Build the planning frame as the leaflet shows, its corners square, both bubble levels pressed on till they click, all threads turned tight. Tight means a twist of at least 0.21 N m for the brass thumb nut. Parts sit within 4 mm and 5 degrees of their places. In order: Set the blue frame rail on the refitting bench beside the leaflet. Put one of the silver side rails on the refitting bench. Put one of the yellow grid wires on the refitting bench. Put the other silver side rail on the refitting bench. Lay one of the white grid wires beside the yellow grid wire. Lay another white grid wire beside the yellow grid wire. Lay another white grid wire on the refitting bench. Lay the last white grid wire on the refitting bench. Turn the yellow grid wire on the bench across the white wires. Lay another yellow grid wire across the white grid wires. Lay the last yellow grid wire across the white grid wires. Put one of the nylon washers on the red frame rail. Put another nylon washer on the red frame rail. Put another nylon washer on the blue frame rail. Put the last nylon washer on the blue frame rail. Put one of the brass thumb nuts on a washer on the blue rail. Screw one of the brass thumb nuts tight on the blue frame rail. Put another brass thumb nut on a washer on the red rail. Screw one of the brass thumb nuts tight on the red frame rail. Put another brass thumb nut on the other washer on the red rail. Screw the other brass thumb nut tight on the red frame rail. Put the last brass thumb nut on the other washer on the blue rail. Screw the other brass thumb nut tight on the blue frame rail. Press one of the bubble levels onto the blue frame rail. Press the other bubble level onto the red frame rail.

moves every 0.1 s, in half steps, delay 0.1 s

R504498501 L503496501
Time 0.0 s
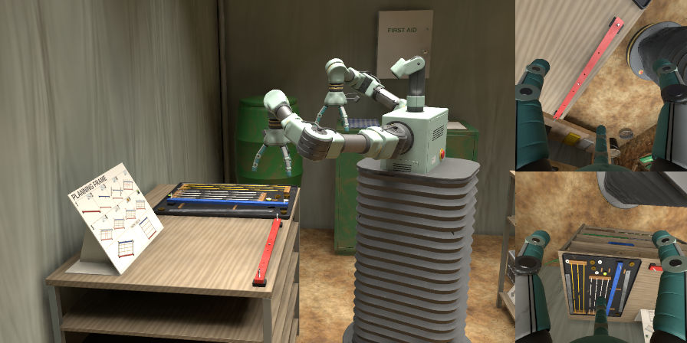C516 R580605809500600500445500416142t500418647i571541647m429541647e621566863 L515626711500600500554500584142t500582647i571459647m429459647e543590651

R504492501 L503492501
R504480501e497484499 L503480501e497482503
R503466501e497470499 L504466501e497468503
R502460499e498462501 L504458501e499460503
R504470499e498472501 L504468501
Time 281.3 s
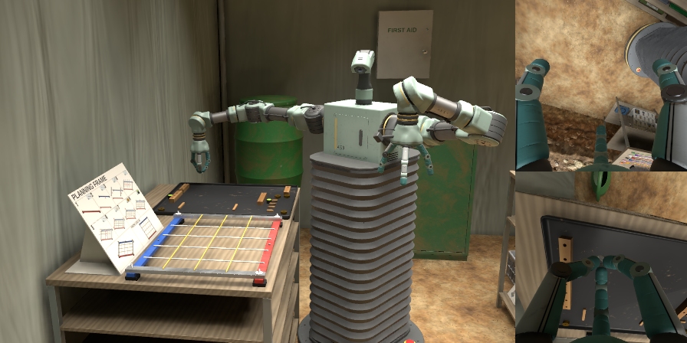C516 R427667871500600500588500452006t500489647i510506647m490506647e496596864 L606609626500600500432500573142t500582647i571459647m429459647e669579638

B504504498
B509510496
B515515494
B520521493
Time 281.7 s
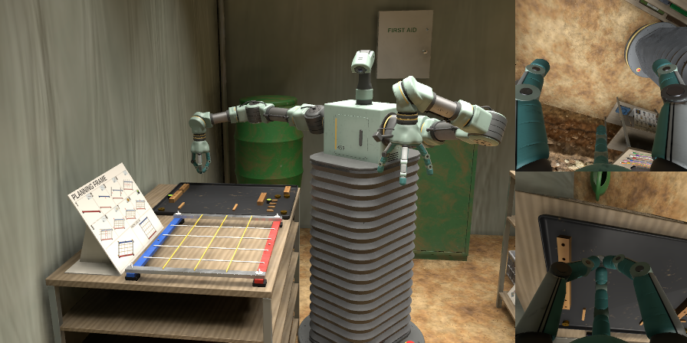C516 R428668870500600500587500451006t500489647i510506647m490506647e496596863 L605609624500600500432500574142t500582647i571459647m429459647e669579635

B525525491
B529530489
B533534487
B537539486
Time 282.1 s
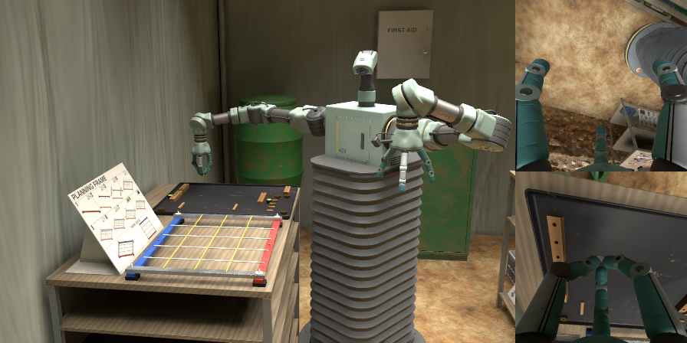C516 R430667859500600500586500449006t500489647i510506647m490506647e498596852 L601609608500600500434500575142t500582647i571459647m429459647e665579620

B541542485
B545545484
B547548482
B550551481
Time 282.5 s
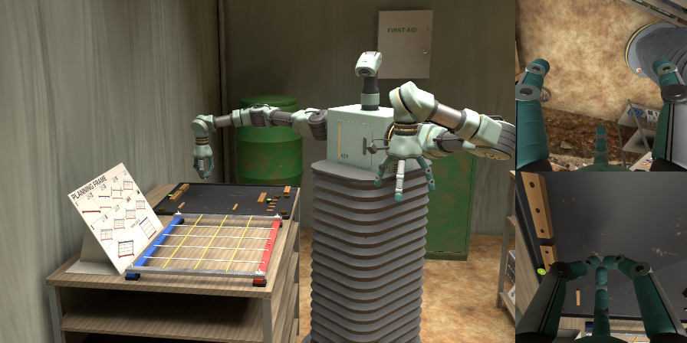C516 R433667842500600500584500445006t500489647i510506647m490506647e501596833 L593609584500600500438500578142t500582647i571459647m429459647e658579594

B552552480
B554553480
B554555480
B554556480
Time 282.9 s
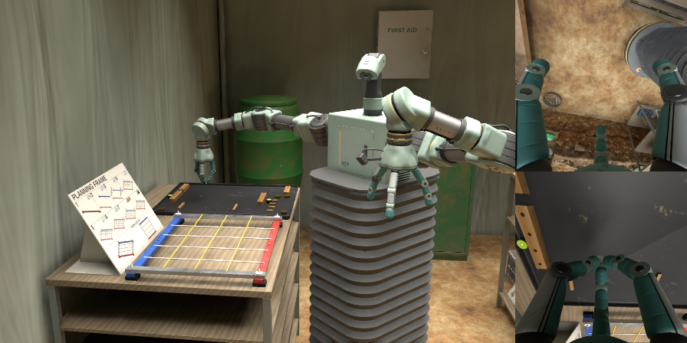C516 R437667822500600500581500441006t500489647i510506647m490506647e504596809 L581609555500600500442500582142t500582647i571459647m429459647e647579562

B554555479
B554554479
B553553480
B552552481
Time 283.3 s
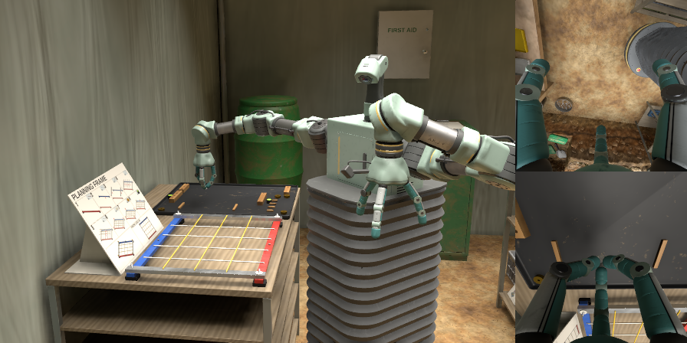C516 R439667800500600500577500436006t500489647i510506647m490506647e505596783 L568609525500600500447500585142t500582647i571459647m429459647e634579528

B550550482
B547548482
B543544483
B540541485
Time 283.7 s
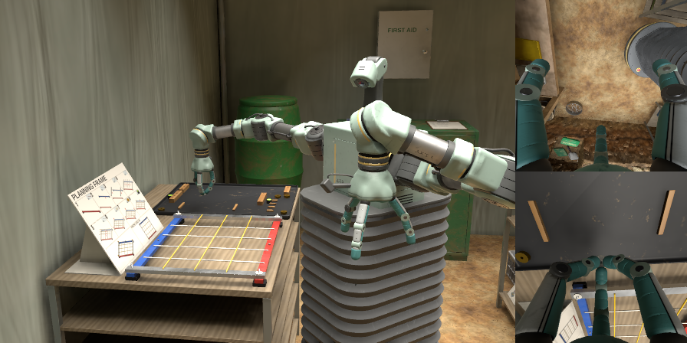C516 R439667780500600500574500432006t500489647i510506647m490506647e505596760 L554610499500600500452500587142t500582647i571459647m429459647e620579498

B536537487
B532533488
B528529489
B524524491
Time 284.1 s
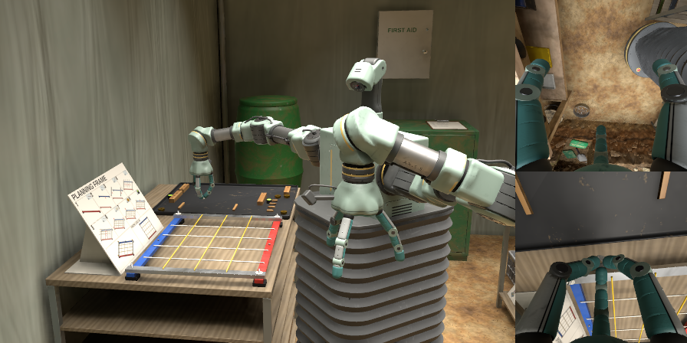C516 R440667766500600500571500430006t500489647i510506647m490506647e504596742 L543610480500600500455500589142t500582647i571459647m429459647e609579476

B519519493
B513514495
B508509497
hold
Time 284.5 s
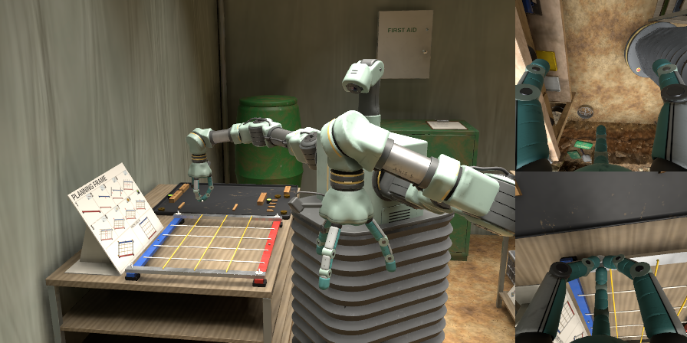C516 R439667758500600500570500428006t500489647i510506647m490506647e504596733 L538610471500600500457500590142t500582647i571459647m429459647e602579465

hold
hold
hold
hold
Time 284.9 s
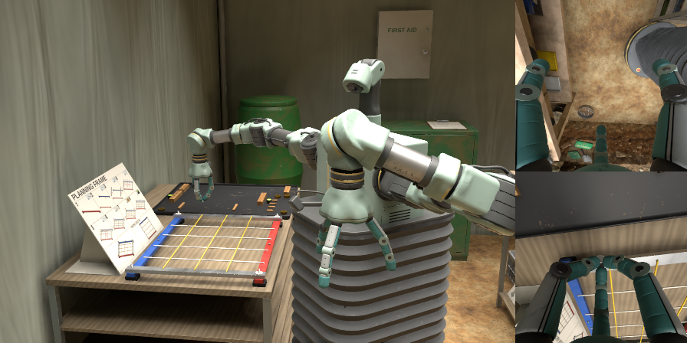C516 R439667759500600500570500428006t500489647i510506647m490506647e503596732 L538609472500600500457500590142t500582647i571459647m429459647e602579464

hold
hold
hold
hold
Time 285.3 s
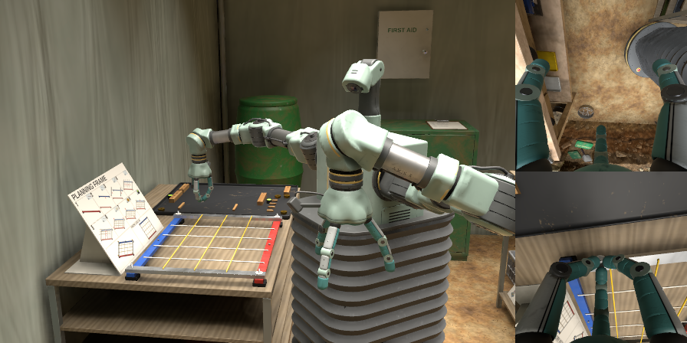C516 R439667758500600500570500428006t500489647i510506647m490506647e503596732 L537610471500600500457500590142t500582647i571459647m429459647e601579464

hold
hold
hold
R496496474
R487496447
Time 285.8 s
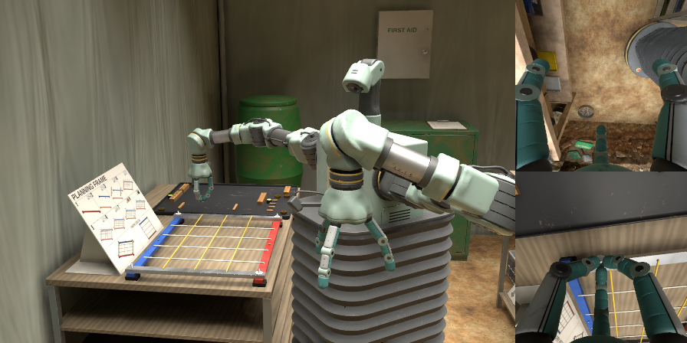C516 R439667759500600500570500428006t500489647i510506647m490506647e503596732 L537609471500600500457500590142t500582647i571459647m429459647e601579463

R476496413
R471496390
R464496369
R460496355
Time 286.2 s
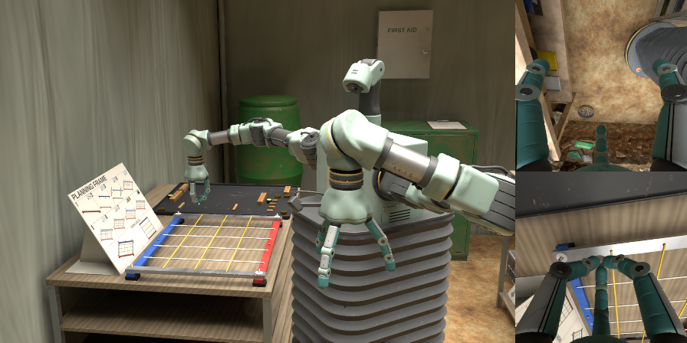C516 R436667748500600500570500428006t500489647i510506647m490506647e503596732 L537609471500600500457500590142t500582647i571459647m429459647e601579463

R458496350
R457496348
R457496348
R457496348
